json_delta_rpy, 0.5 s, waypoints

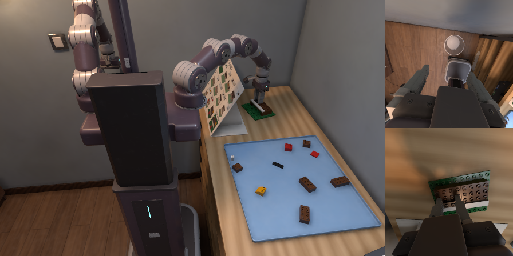R 437 -570 50, 0 1 -100, -95 -31 0, 31. L 477 225 196, 0 0 -100, 0 -100 0, 94. Base. Camera -866 -194 886, 79 0 -62, -3 -100 -4

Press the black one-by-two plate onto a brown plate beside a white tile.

{"right": {"position": {"x": -0.4, "y": 0.2, "z": -6.6}, "rotation": {"roll": -0.4, "pitch": -0.1, "yaw": 0.0}, "grip": 0.00}, "left": {"position": {"x": -0.2, "y": 0.4, "z": 0.0}}}
